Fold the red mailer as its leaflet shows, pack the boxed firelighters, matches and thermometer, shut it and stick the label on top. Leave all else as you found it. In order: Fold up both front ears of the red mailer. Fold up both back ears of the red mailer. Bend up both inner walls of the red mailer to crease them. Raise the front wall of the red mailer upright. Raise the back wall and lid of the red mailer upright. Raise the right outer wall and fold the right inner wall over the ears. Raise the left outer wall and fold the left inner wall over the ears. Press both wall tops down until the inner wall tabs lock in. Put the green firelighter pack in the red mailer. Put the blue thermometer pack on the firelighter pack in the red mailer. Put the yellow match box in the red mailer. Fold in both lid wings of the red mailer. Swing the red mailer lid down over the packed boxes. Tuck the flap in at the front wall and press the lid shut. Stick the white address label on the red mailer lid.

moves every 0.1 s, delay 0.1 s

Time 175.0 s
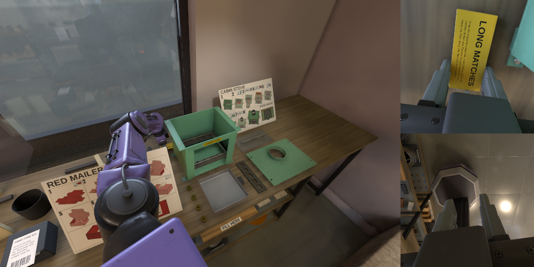C542 R600607243500600500557500418036e604557159 L447689427511599507540502408046e445588353 E555542

hold
hold
L499487500
L498473499
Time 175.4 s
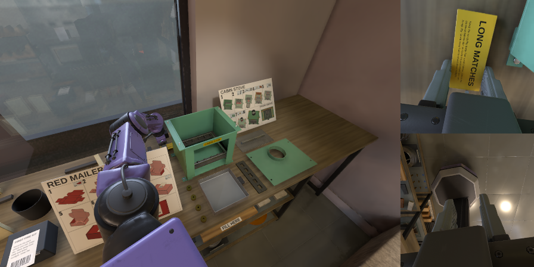C542 R600607243500600500557500418036e604557159 L447689426511599507540502408045e445588352 E555542

L493454497
L489443493
L485434491e444500468
L483429492
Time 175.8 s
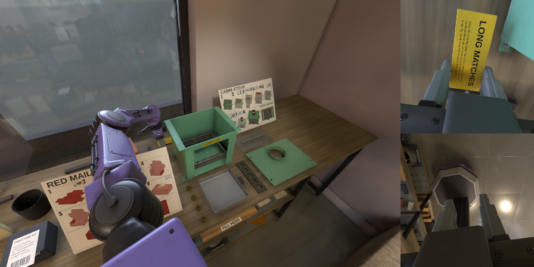C542 R600607243500600500557500418036e604557159 L445671425511599506540501408045e428584345 E555542

L484425495
L487423496
L492422497
L494422497
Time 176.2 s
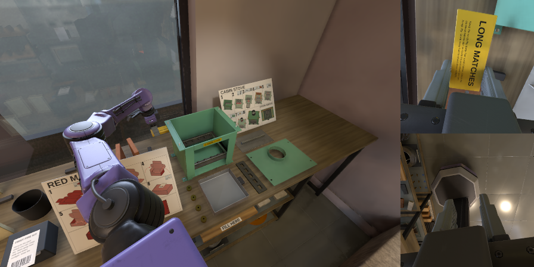C542 R600608243500600500557500418036e604557159 L440647423511599507540502409045e419585337 E555542

L496422498
L496423498
L497426498
L498433498
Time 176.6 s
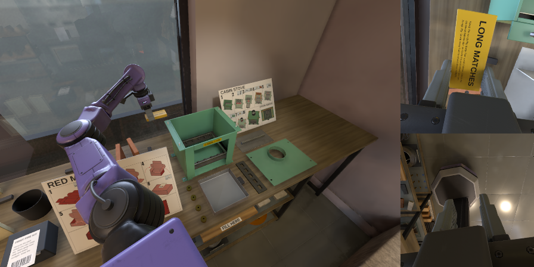C542 R600608243500600500557500418036e604557159 L438621423511599507541502409045e419583337 E555542

L499454499
L500476499
L501492500
hold
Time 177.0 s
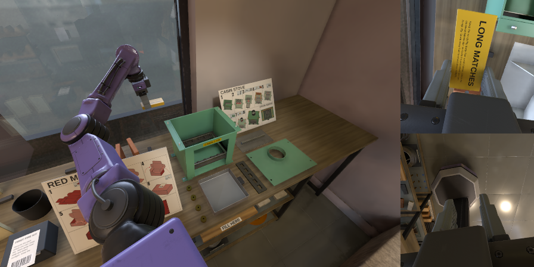C542 R600608243500600500557500418036e604557159 L438609422510599507540502409045e421581340 E555542

hold
hold
L503500499
L513498500
L532495502
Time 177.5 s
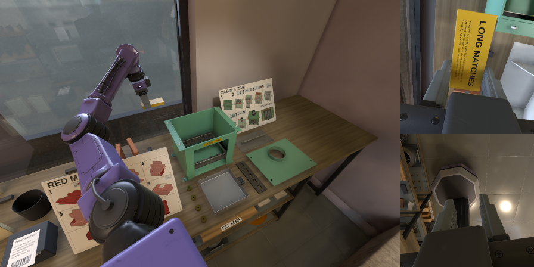C542 R600608243500600500557500418036e604557159 L439609422510599507540502409045e421580340 E555542

L557490503500500501500
L584485500499500502500
L608480491
L629476477498500502500
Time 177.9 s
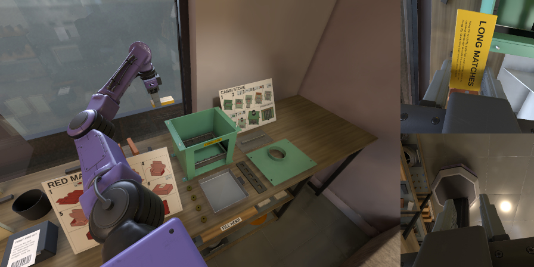C542 R601607243500600500557500418036e605557159 L458606423509599506540502409045e429577345 E555542

L644474458
R500500499 L653474434498499502500e554474521
L655478406498498502500e558466517
L646484377498497503500e558459510
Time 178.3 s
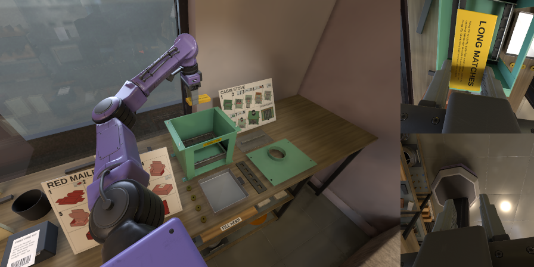C542 R600607243500600500557500418036e604557159 L506598408507600504541501409045e446569353 E555542

L623495355498495503500e555459504
L590508349497494503500e546461498
L555518358497492502500e535466494
L526524377497492501500e526472492
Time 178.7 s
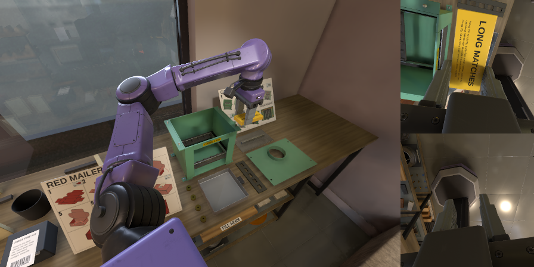C542 R600607243500600500557500418036e604557159 L543596369503600504545502411045e460559354 E555542

L507526400497491501500e516480493
L496525422497492500500e509486495
L491521443497493500500
L491515462498495500500
